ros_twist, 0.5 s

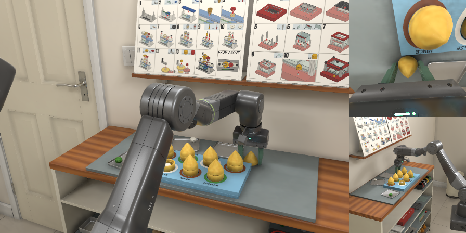R 693 -307 851, 20 -5 -98, 21 98 0, 53. Base. Camera -307 -278 1385, 91 22 -35, 22 -98 -4

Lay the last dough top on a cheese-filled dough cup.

twist: {linear: {x: 0.000, y: -0.001, z: 0.000}, angular: {x: 0.00, y: 0.00, z: 0.00}}
gripper: {position: 0.047}
cmd_vel: {linear: {x: 0.000, y: 0.000}, angular: {z: 0.000}}
